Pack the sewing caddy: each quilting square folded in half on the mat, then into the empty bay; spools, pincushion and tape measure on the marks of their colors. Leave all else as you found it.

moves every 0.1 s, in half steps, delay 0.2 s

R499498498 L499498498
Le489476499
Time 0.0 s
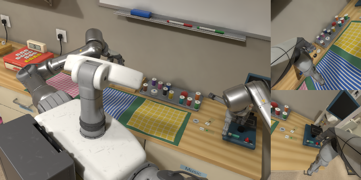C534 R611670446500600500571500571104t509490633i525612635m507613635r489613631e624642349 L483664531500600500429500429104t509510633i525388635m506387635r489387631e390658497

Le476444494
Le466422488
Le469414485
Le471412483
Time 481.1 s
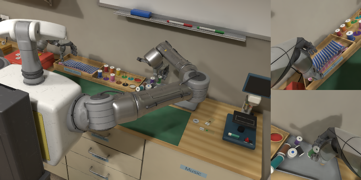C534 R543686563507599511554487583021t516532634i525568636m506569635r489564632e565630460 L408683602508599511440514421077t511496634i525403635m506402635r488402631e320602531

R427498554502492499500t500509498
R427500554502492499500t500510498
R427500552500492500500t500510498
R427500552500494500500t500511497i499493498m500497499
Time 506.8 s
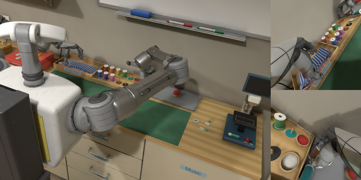C534 R529705576500600500543500590052t513516634i525584636m506585635r489586631e552626477 L419683593511599509423514438077t511496634i525403635m506402635r488402631e323600532

hold
hold
Ri500501500
Rt500502500i500499500m500498500r500499500
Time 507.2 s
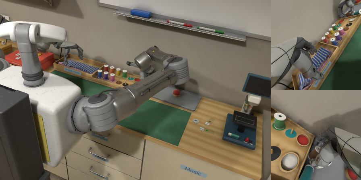C534 R529705576500600501543499590052t513516634i525585635m506585635r489586631e552626477 L418683593511599509423514438077t511496634i525403635m506402635r488402631e323600532

Rt501505500i500495500m500495500r500495500
hold
Rt501505500i500495500m501495500r500496500
Rt501504500i500495500m501496500r500496500
Rt501504500i500495500m500497500r500496500
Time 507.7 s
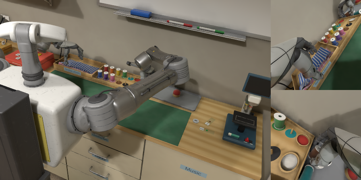C534 R529705576500600501543499590044t514521634i525582635m506580635r489581631e552626477 L418683593511599509423514438077t511496634i525403635m506402635r488402631e323600532

Ri500497500
Rt500507499i499495499m500497499
Rt501512498i499492499m500496499
Rt501511498
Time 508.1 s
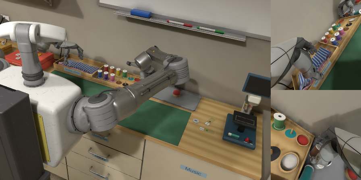C534 R529705576500600501543499590036t514525634i525579635m506576635r489577631e552626477 L418683593511599509423514438077t511496634i525403635m506402635r488402631e323600532

Rt499496501i500501501m500502501
Rt498491502
Rt498490502i501504501
Rt499496500m500501500
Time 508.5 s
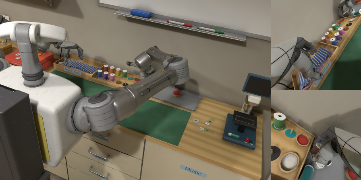C534 R529705576500600501543499590028t515530634i524574635m506575635r489577631e552626477 L418683593511599509423514438077t511496634i525403635m506402635r488402631e323600532

Rt500500499i501504501
R498498494i501505500
R497496490t500501500
R497492490502500499500
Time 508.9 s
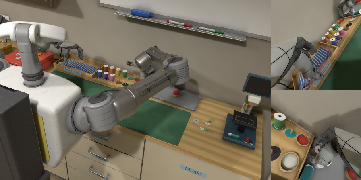C534 R529705576500600501543499590035t514524634i525575636m507577636r489577631e552625477 L418683593511599509423514438077t511496634i525403635m506402635r488402631e323600532

R498488494503500497500i499500500
R499488496503500497500i499498500
R499490496504500499500
Ri500498500
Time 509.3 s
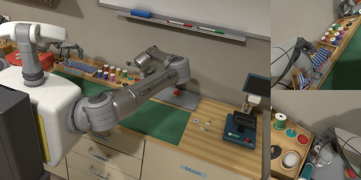C534 R528704575502600503543497590037t514525634i525579635m507577635r489577631e552624476 L418683593511599509423514438077t511496634i525403635m506402635r488402631e323600532

R501496498
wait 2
Rt501504500i500497500m500496500r500497500
Rt501507500i500493500m500493500r500494500
Rt501505500m500495500r500491500
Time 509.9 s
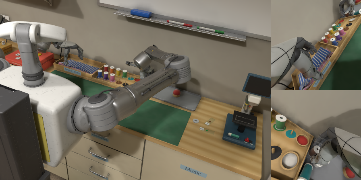C534 R528703575502600504543496590035t514525634i525576635m507576635r489577631e553624475 L418683593511599509423514438077t511496634i525403635m506402635r488402631e323600532

Rt501504500i500495500m500494500r500496500
Rt501504500i500495500m500495500r500496500
Rt500501500r500497500
Rt500505499i500498499m500499499r500495500
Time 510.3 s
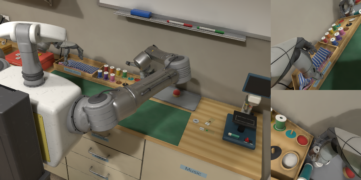C534 R528703575502600504543496590023t515530634i525570636m507570636r489569631e553624475 L418683593511599509423514438077t511496634i525403635m506402635r488402631e323600532

Rt501511497i499496498m500498498
Rt501516495i499495498
Rt501509498i499496499
Rt500509498i499494499m500495499r500498500
